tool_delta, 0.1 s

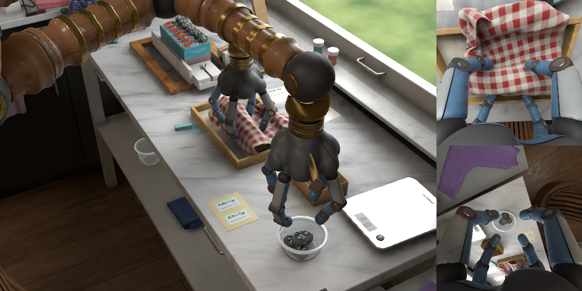R 127 761 803, 0 100 0, -75 0 66, 68, tips 0 -44 179, 44 0 179, 0 43 179, -44 0 179. L 30 918 1310, 0 100 0, 92 0 -39, 97, tips 0 59 179, 58 0 179, 0 -58 179, -58 0 179. Base. Camera 965, -2 61 80, 100 4 0

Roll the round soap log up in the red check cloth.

R500500500500500500499t500500499i500500500m500500500r500500500 L501500515500500500501t500500500i500500500m500500500r500500500 B500500500
